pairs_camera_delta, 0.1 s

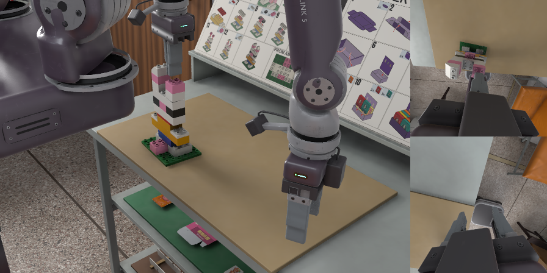R 145 123 746, 0 87 50, -44 45 -78, 60. L -67 -145 1083, 1 87 50, 54 41 -74, 0. Base. Camera 639, -1 -87 -50

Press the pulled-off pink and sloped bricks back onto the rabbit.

R: position x=+0 y=+0 z=+0 | L: position x=+0 y=+2 z=+1 rotation rx=+0.0 ry=+0.1 rz=-0.1 grip=+1 | base forward=+0 left=+0 turn_left=+0.0
